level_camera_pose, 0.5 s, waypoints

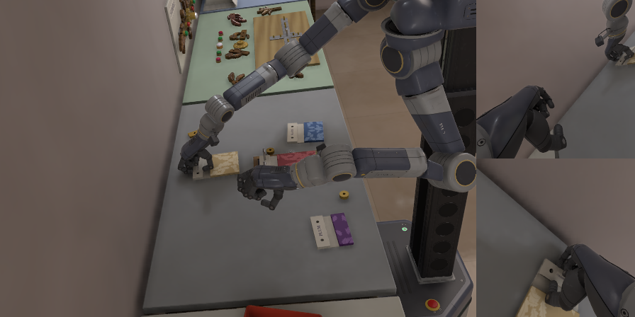R -258 945 1207, 5 100 1, -100 5 -5, 16, tips 17 25 106, 17 69 107, 6 43 69, -10 40 61, -21 39 56. L -73 781 865, -54 84 -4, 81 51 -28, 22, tips 16 -21 107, 17 -72 108, 6 -44 74, -10 -40 66, -22 -39 60. Base. Camera 944, -8 60 80, 99 14 0
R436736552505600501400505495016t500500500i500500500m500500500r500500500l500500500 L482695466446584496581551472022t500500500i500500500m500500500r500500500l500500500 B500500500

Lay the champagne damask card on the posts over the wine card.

R435731552505600501400505495002t501510497i502489496m500501496r500501497l500501497 Lr500500499
